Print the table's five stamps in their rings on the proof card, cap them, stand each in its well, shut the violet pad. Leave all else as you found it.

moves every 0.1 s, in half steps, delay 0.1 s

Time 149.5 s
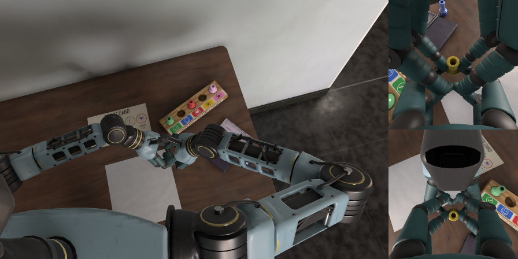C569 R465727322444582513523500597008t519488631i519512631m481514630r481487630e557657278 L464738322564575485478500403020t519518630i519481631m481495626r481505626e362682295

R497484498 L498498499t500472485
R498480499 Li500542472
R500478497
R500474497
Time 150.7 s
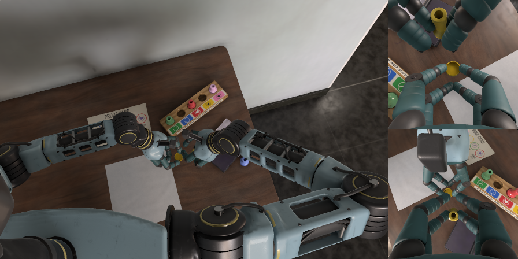C569 R482724323445582513523500597008t519488631i519512631m481514630r481487630e563646269 L464739322541591490476500403020t518518630i519481631m481495626r481505626e370678302

R566548515 L501502498516500559500
R535544506 L500508497514500545500e581474516
R513534502 L500516497508500529500
R503526500 L498520499504500515500
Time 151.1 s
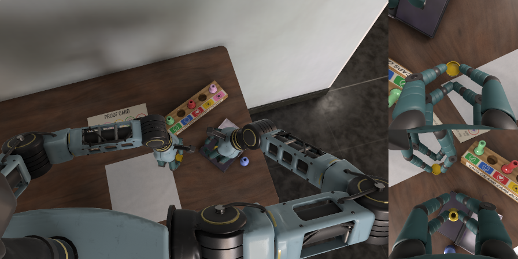C569 R496732327446583513523500597008t519488631i519512631m481514630r481487630e564645268 L464740322507600498477500403020t518518630i519481631m481495626r481505626e386674306

R498520499 L498516499
R497516498 L498510499
R497512498 L500504497
R497512498
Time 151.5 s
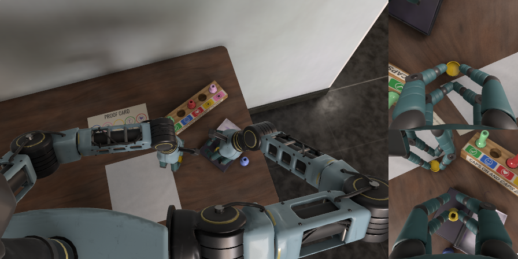C569 R496736327446584513523500597008t519488631i519512631m481514630r481487629e563647269 L464743322500600500477500403020t518518630i519481631m481495626r481505626e390673306

hold
hold
hold
hold
